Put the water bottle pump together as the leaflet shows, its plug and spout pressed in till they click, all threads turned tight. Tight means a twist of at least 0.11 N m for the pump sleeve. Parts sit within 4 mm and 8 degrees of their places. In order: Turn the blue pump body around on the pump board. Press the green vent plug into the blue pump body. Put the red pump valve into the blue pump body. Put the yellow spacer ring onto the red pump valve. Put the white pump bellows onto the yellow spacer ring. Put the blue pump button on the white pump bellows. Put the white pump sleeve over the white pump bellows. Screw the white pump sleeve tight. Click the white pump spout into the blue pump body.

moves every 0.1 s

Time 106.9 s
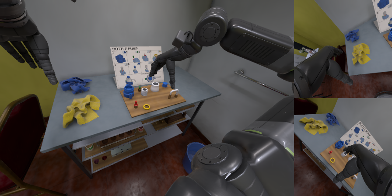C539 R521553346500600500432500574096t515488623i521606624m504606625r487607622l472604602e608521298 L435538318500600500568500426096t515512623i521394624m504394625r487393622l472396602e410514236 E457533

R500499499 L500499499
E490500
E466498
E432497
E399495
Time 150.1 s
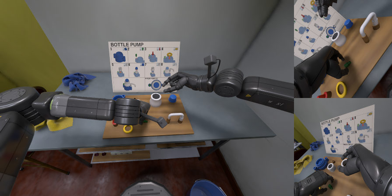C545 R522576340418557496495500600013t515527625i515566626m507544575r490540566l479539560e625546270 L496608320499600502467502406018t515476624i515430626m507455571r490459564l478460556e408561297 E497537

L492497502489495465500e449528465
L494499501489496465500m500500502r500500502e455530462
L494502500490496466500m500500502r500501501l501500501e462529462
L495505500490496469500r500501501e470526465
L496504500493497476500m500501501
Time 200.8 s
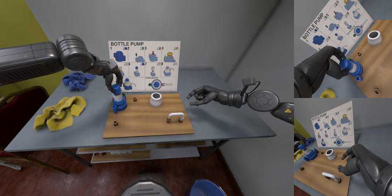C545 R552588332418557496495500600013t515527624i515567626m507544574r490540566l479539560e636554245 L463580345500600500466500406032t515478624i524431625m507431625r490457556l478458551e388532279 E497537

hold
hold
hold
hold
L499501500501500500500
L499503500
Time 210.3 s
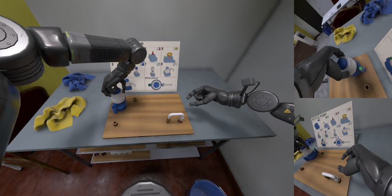C545 R552588332418557496495500600013t515527624i515567626m507544574r490540566l479539560e636554245 L463588345500600501597500526050t515487624i524422625m506421625r490458556l478458551e435521297 E497537

L499501500500513500500e496494496
L499502500500528500500
L499503499500544500500
L499504500500553499500e470487487
L499504499500559500500e462487483
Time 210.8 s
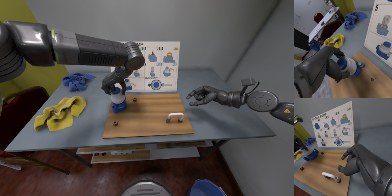C545 R552588332418557496495500600013t515527624i515567626m507544574r490540566l479539560e635554245 L463588345500600501599500486050t515487624i524422625m506422625r490458556l478458551e427516294 E497537

L500504499500561500500e458492482
L500504499499561500500m500516497r500499500e452498480
L500504499499561500500e448506479
L500504498500561500500e449512478
L500504498500560500500e450518478
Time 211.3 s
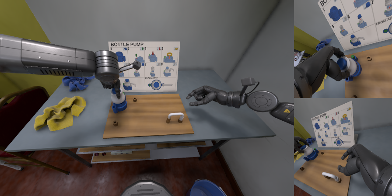C545 R552588332418557496495500600013t515527624i515567626m507544574r490540566l479539560e636554245 L463588346500600500533500406050t514487624i524423625m506422625r490457556l478458551e405515284 E497537

L500504498500556500500e457520480
L499504498499552500500e464523484
L499504498499548500500e472522488
L499504498500545499500e480524494
L499504498500543499500e483529498
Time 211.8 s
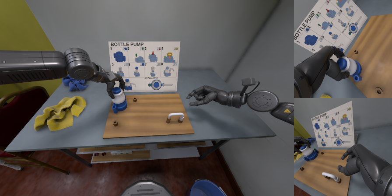C545 R552588332418557496495500600013t515527624i515567626m507544574r490540566l479539560e636554245 L464588345500600500451500413050t514487624i524423625m506422625r490457556l478458551e390525277 E497537

L499504498500542500500e489532504
L498504499499542500500
L498504499499543500500
L498504499499548500500
L498504498499554501500e522524526
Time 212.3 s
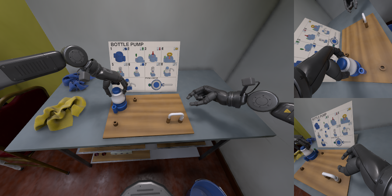C545 R552588332418557496495500600013t515527624i515567626m507544574r490540566l479539560e636554245 L463588345500600500406500467050t515487624i524423625m507422625r490457556l478458551e389539282 E497537

L498504498499558500500e533519532
L498504498499560500500e542515534
L498504499500561500500e549510533
L498504499500560501500e555505531
L498504499500555501500e553503525
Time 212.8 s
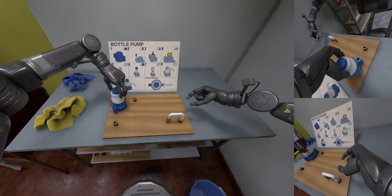C545 R552588332418557496495500600013t515527624i515567626m507544574r490540566l479539560e636554245 L463588345500600501420500560050t515487624i524423625m507422625r490457556l478458551e408545296 E497537

L498504499499546501500e547502519
L498502499500531501500
L498500499500516501500
L498499499
hold
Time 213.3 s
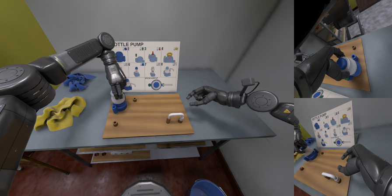C545 R552588332418557496495500600013t515527624i515567626m507544574r490540566l479539560e636554245 L463588345500600500455500589050t515487624i524423625m507422626r490457556l478458551e421545301 E497537

hold
L498500499t501478496i499511498m500511497
L499501499t500495500i500503500m500503500
L499500499t500501500i500499500m500499500
L499499499500497500500t500501500i500499500m500499500
L498499499500487500500t500501500i500498500m500498500
L498499499500473500500t500502500i500498500m500498500
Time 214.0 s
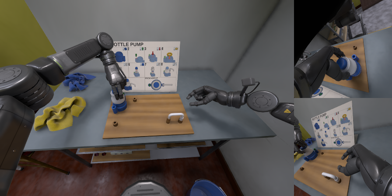C545 R552588332418557496495500600013t515527624i515567626m507544574r490540566l479539560e636554245 L463589345499600500445500584055t515490624i524420625m507419626r490457556l478458551e419545301 E497537

L499499499501458500500t501505500i500493500m500494500r500501502l500501501e459499484
L499499499501447500500t500509500i500489500m500488499r500502504l501503503
L499498499501442499500r500501503l501502505e446494470
L499497499501440499500t500504500m500495500r500501506l500501503
L500497499501440499500l500500502e457488467
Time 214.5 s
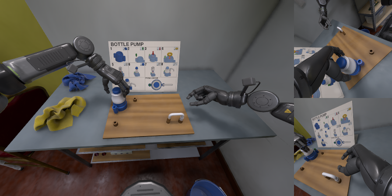C545 R552588332418557496495500600013t515527624i515567626m507544574r490540566l479539560e636554244 L463588345498600500400498510075t515499624i524409626m507407625r490459562l478461555e397543289 E497537

L500498499501442499500r500501505l500500502e466481468
L501498499501447498500r500500502e477472472
L501498499501452498500r500500502l500500502
L500498499500456499500
L500499499500458499500l501500502e505467490
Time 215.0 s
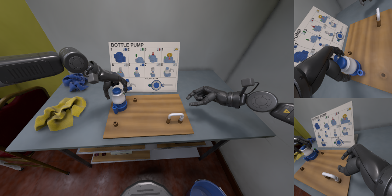C545 R552589332418557496495500600013t515527624i515567626m507544574r490540566l479539560e636554245 L463589345500600500426499433075t515499624i524409625m507408626r490460566l478461558e387532278 E497537

L500498499500459499500
L500499499500458500500e512479501
L500498499500455500500e512497510
L500499500500452500500e516501516
L500499500501448500500
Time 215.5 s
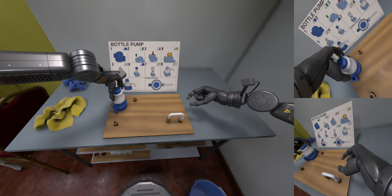C545 R552588332418557496495500600013t515527624i515567626m507544574r490540566l479539560e636554245 L463588345500600500491499400075t515499624i524409625m507408626r490460566l479461559e393523279 E497537

L500498500500444500500
L500498500500441500500e547485525
L500498499500439500500
L499499499500440501500e553494524
L499500499499440500500e553495520
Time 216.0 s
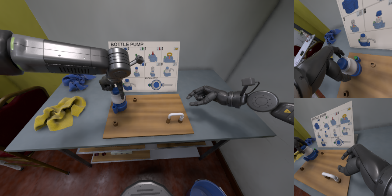C545 R552588332418557496495500600013t515527624i515567626m507544574r490540566l479539560e636554245 L463588345500600500577500436075t515499624i524409625m507408626r490460566l479461559e413518290 E497537

L499500499499440500500
L500499499500440500500
L499500498500441500500e538515516
L499499499500441500500
L499499499500448500500
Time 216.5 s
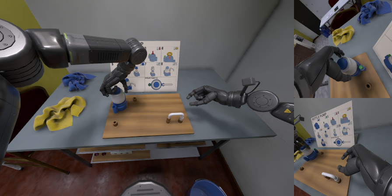C545 R552588332418557496495500600013t515527624i515567626m507544574r490540566l479539560e636554244 L463587345500600500595500530075t515499624i524409625m507408626r490460566l479461559e433522297 E497537

L499499498499457500500e520511506
L498500498500473500500
L499498499
hold
hold
hold
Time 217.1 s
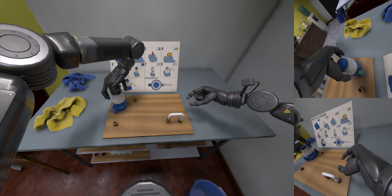C545 R552588332418557496495500600013t515527624i515567626m507544574r490540566l479539560e636554245 L463588345500600500581500558075t515499624i524409625m507408626r490460566l479461559e438525300 E497537

L499501500t500495500i499505500m500505500
L499501500500500499500t500489500i499510500m500510500
L499502499t500488500i500512500m500512500
Lt500489500i500511500m500512500
L499501499t500496500i500502500m500503499
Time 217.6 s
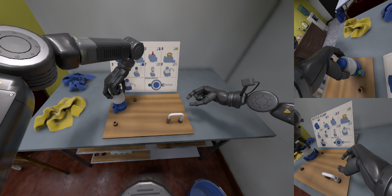C545 R552588332418557496495500600013t515527624i515567626m507544574r490540566l479539560e636554245 L463589345500600500581500558053t515488624i524421626m507420626r490460566l479461559e438526300 E497537

L499501499t501483498i499506499m499506498r500500498l500500498
Lt502469493i499513498m499513496r500500497
L499502499500502500500t503464491i499517497m499516496r500500497l501500497
L499503499500513500500t503463490i498520496m500519495r500500497e499494497
L499504499500527500500t503463490r500500497l501499498
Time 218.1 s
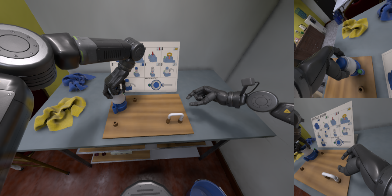C545 R552589332418557496495500600013t515527624i515567626m507544574r490540566l479539560e635554245 L463589345500600500587500550049t515485624i524421625m506420625r490460562l479461556e438525300 E497537

L498505499500542500500r500500497l500500498
L499506499500552500500m500519495r500500497l500500498
L499506499500557500500e475481487
L499506499500559500500r500499497l500499498
L499506499499558500500
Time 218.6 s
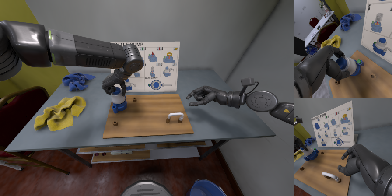C545 R551588332418557496495500600013t515527624i515567626m507544574r490540566l479539560e635554246 L463589346500600500594500466049t515486624i524421625m506421625r491459558l479460553e428516295 E497537

L499506499499559501500e458493483
L499506499500559501500r499499498l500499499e456498482
L499506499500559500500e452504480
L498506499499558500500e450511479
L498506499500558500500t503464490m500518496r500498499l500499499e452517479
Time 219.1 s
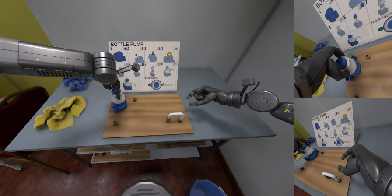C545 R552588332418557496495500600013t515527624i515567626m507544574r490540566l479539560e636554245 L463589346500600499526499403049t515486624i524421625m506421625r490458556l478459551e406516285 E497537

L498506499500556501500e457518480
L498506499500554500500e465521484
L498506499500549500500e474521489
L498506499500544500500t503465491i498518497m500517496
L498506499500541500500
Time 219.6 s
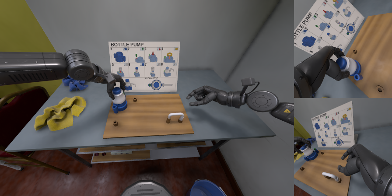C545 R552588332418557496495500600013t515527624i515567626m507544574r490540566l479539560e636554245 L464590346499600500446499416049t515486624i524422625m506421625r490457556l478458551e391524278 E497537

L498506500500541500500t502466491m500516496
L498506500500541500500i498517497
L498506500500543500500
L498506500500546500500
L498506500499551500500
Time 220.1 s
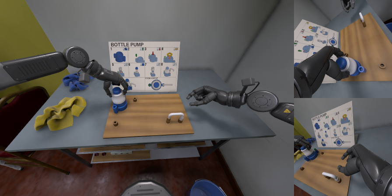C545 R552588332418557496495500600013t515527624i515567626m507544574r490540566l479539560e636554245 L463590346499600501404499471050t515486624i524421625m506421625r490457556l478458551e389538282 E497537

L498506500499555500500
L498506500499557500500e537517532
L498506500500558500500e545510533
L499506500500558500500e551506531
L499506500500553501500e550505526
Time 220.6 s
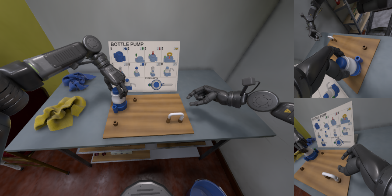C545 R552588332418557496495500600013t515527624i515567626m507544574r490540566l479539560e636554245 L463590345501600501420500560049t515486624i524421625m506421625r490457556l478458551e406545295 E497537

L499506500499545501500e545504519
L499504499499529501500
L499502499
L499501499
L499501499500501500500
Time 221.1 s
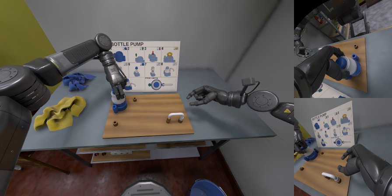C545 R552588332418557496495500600013t515527624i515567626m507544574r490540566l479539560e636554245 L463590345500600500444500583050t515486624i524421625m506421625r490457556l478458551e418545300 E497537

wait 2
L499502499t501471494i498515498m501514497
Lt500488498i499506499m500506499
Lt500501500i500499500m499500500
L499501499500498500500t500501500i500499500m500499500
L499501500500487500500t500501500i500498500m500498500
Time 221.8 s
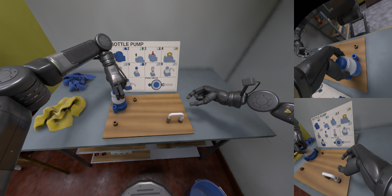C545 R552588332418557496495500600013t515527624i515567626m507544574r490540566l479539560e636554245 L463590345500600501444500583054t515488624i524420625m505419625r490457556l478458551e418545300 E497537

L499501499500474500500t500501500i500498500m500498500
L498500499500459500500t500504500i500496500m500496500e461498483
L498499498500449500500t500509500i500490500m500491500r500501502l500501501
L499498499501443500500t500510500i500490500m501490500r500502506l501502505
L500499499501441499500t500506500i500494500m501494500r500502504l501503505e454491468
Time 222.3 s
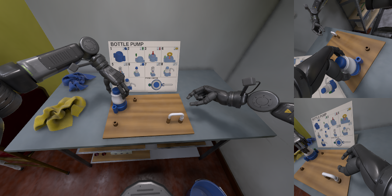C545 R552588332418557496495500600013t515527624i515567626m507544574r490540566l479539560e636554244 L463590345499600500405499530071t515496624i524409625m506410625r490458558l478459552e400545291 E497537

L500499499501442499500r500502506l501502505
L500499499500445499500r500501505l500501504e471477470
L500498499501450499500l500500503e483470477
L500498499501454499500r500500502
L500499498500457499500r500500501l500500501e501465487
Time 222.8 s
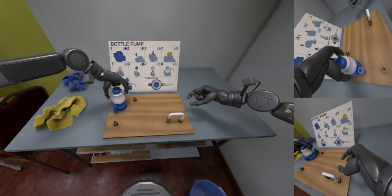C545 R552588332418557496495500600013t515527624i515567626m507544574r490540566l479539560e636554245 L463590345499600500416499445075t515498624i524408625m507408625r490460565l478461559e388533279 E497537

L500499499500459499500r500500501
L500499499500460499500e510476498
L500500499500459500500e508494505
L500500500500454500500e511502512
L500499500500449500500
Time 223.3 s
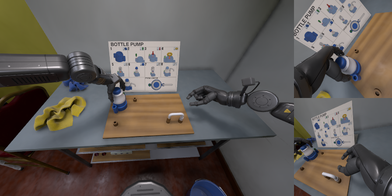C545 R552588332418557496495500600013t515527624i515567626m507544574r490540566l479539560e636554245 L463591345499600499471499404075t515498624i524408625m507408625r490460566l478461559e392525279 E497537

L500499500501445500500
L500498499501443500500
L500499499500441500500e549487525
L499500499500441500500
L499499500500442500500e551495522
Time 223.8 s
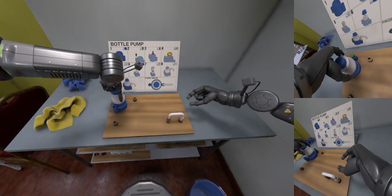C545 R552588332418557496495500600013t515527624i515567626m507544574r490540566l479539560e636554245 L463591345500600500560500420075t515498624i524408625m507408625r490460566l478461559e411520290 E497537

L499499499500442500500e550498519
L499499499499441500500
L499500498499442500500e542510516
L499499499500442500500
L499499499500444500500
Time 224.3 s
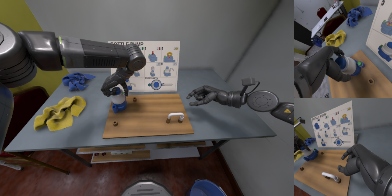C545 R552588332418557496495500600013t515527624i515567626m507544574r490540566l479539560e636554245 L463591345500600500600500505075t515498624i524408625m507408625r490460566l478461559e431522297 E497537

L499500499500450500500e522518510
L499500499500459500500e519509506
L499499499500475500500
hold
hold
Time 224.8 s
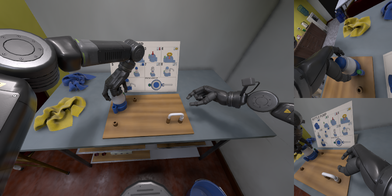C545 R552588332418557496495500600013t515527624i515567626m507544574r490540566l479539560e636554245 L463591345500600499581500558075t515498624i524408625m507408625r490460566l478461559e438527300 E497537

hold
L498500499501500500500t500493500i500506500m500506500
L498500498t500488500i500512500m500511500
L499500498t500487500i500513500m500512500
L499500498t500499500i500503500m500504500
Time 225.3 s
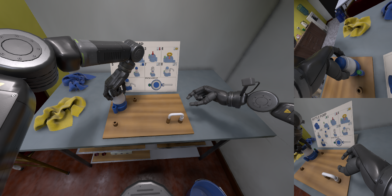C545 R552588332418557496495500600013t515527624i515567626m507544574r490540566l479539560e636554245 L463591345500600500581500558054t515488624i524420625m507419625r490460566l478461559e437527300 E497537

L499501499t500488499i499504500m500504499r500500499l501500499
L499501499t502468493i498514498m499513496r500500497l501499498
L499501499t504451483i498524495m499522493l501500497
L499502499500503500500t505451482i498525495m499523493r500500497l501500497
L498503499500514500500t506449479i497529493m500527491r500500497l500500498e499495498
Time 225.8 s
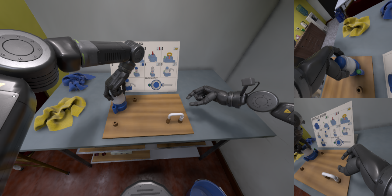C545 R552588332418557496495500600013t515527624i515567626m507544574r490540566l479539560e635554245 L463592345500600500583500556049t515484624i524421625m505420624r490460562l479461556e437527300 E497537

L498504498500529500500t505450480r500500497l500500498
L498505498500545499500t504454483i497526494m500524493r500500497l500500498
L498506499500556499500t504459487i498521496m500520495r500500497l501499498e478481489
L498506499500562500500t502467491i498517497m500516497l500499498e472480486
L499506499500564501500t502475495i499512498m500512498r500499498l500499498e467484485
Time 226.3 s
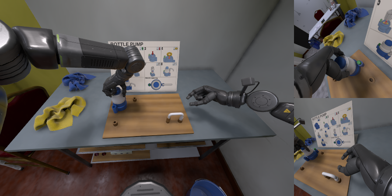C545 R551588332418557496495500600013t515527624i515567626m507544574r490540566l479539560e635554245 L463592346501600501598499479050t515486624i524421625m506421625r490460558l479460553e429519296 E497537

L499506499499564501500t501480497i499510499m500509499r500499498e459491484
L499506499499564500500t501482497i499509499m500508499l500499499e454495481
L499507499499563500500t501477496i498511499m500511498r499499499e450502480
L499508498500564500500t503466492i498516498m500515497e446508477
L499510498500564500500t504453484i498523495m500522494r499498499e448517478
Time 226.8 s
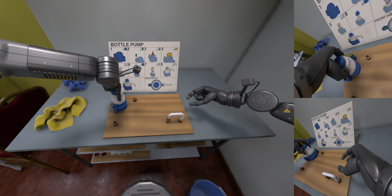C545 R552588332418557496495500600013t515527624i515567626m507544574r490540566l479539560e636554245 L463592346500600500531500405050t515486624i524422625m506421625r490458557l478459551e407517287 E497537

L499511498499563500500t505448479i498526493m500525492e452520478
L499512498499555500500t506447479i497527493m500526492e463522483
L498513499499549500500t506450480i497526493m500525492e473520488
L498513499499543500500t506454484i497523495m499522494
L498513499499541500500t505461488i497519496m500519495l500499499
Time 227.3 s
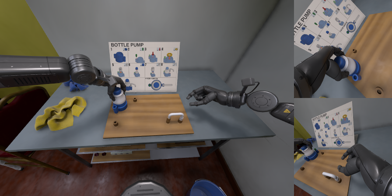C545 R552588333418557496495500600013t515527624i515567626m507544574r490540566l479539560e636554246 L464593346500600500449500414049t513486624i525422625m506421624r490457556l478459551e391525279 E497537

L498513499499539500500t504469493i497515498m500515497
L498513499499539500500t503476496i498511499m500511498
L498513499499541501500t503481497i499509499m500509499
L498513499499544501500i499509499
L498513499499548501500t501473495i498513498m501512498l500501501
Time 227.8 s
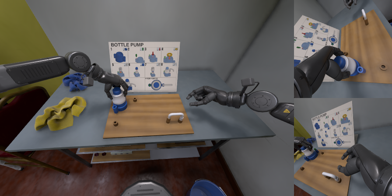C545 R552588332418557496495500600013t515527624i515567626m507544574r490540566l479539560e636554246 L463593346499600501409499458050t517487624i524421625m505422624r489457556l478458550e388538282 E497537

L498513498499554501500t501460489i498520496m500518495
L498512498499558501500t502448481i498527494m500524493e533522530
L498511498499552500500t500447479i498528493m500525492l501500500e535515528
L498511498499541500500e532509523
L498511498499534501500t496450480i498527493m501524492
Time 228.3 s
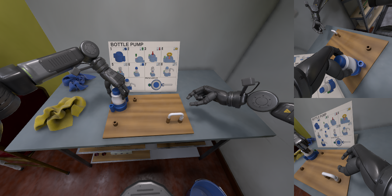C545 R552588332418557496495500600013t515527624i515567626m507544574r490540566l479539560e635554245 L463593346500600501409500541047t528484624i522421625m503423624r489457556l478458551e401546293 E497537

L497511498499533501500t493455485i500524495m502521494
L497511499499532501500t492461488i500521496m502518495
L497511499499532501500t491467492i501518497m503515496
L498511499500529501500t490473494i500515498m502512497
L497511499500525501500t489476496i500514498m502510498e523501509
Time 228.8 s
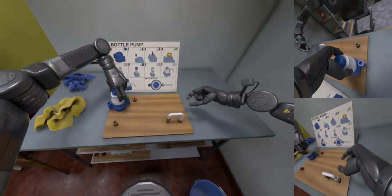C545 R552589332418557496495500600013t515527624i515567626m507544574r490540566l479539560e635554245 L463593345501600501438499579048t528485624i522420625m504423624r489457556l478458551e414547300 E497537

L497511499500516501500t489477496i500513498
Lt490471494i500516498m502512498
Lt493461489i500521497m502517496
L497511500t494454484i499525495m501521494
Lt494452482i499526494m501523493
Lm501522493
L498509500t496475495i500514498m501512497
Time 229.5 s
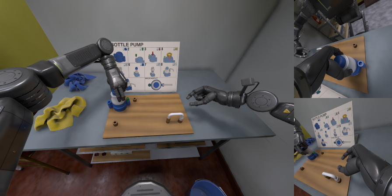C545 R551588332418557496495500600013t515527624i515567626m507544574r490540566l479539560e635554246 L463593346501600501446499584048t528484624i522421625m504422624r489457556l478458551e418546301 E497537

L498505500t500501500i501500500m501500500
L498502500t500501500i500499500m500499500
L497499500t499502500i500499500m500498500
L497496499t499502500i500499500m500498500
L498494499t500502500i500499500m500498500
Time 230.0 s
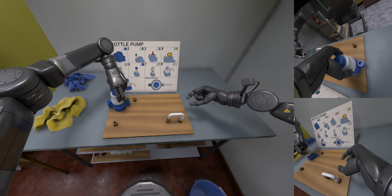C545 R552588332418557496495500600013t515527624i515567626m507544574r490540566l479539560e636554245 L463593345500600501447499584053t528487624i522417625m504420624r489457556l478458551e418546300 E497537

L499490498t495508500i501492500m501491500r500502503l500500502
L500484498t492511501i501488500m502489501r501503504l500501503
L500473498500499500500t490509501i502491500m502492501r500502507l501503504
L501463499500497500500t493504501i501498500r500501505l501502505
L509460496500490500500t495500500i501502500r500500504l500500503e501480497
